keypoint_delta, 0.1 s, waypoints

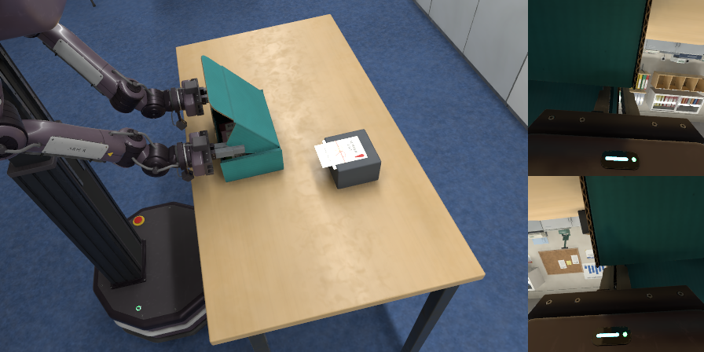R -145 751 702, 98 9 18, -18 -1 98, 2. L -191 750 920, 97 9 22, -22 1 98, 16. Base. Camera 860, -9 78 62, 99 11 0

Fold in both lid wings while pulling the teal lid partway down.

R500500501499499504500499495 L460476517499521519504523439 B500500500
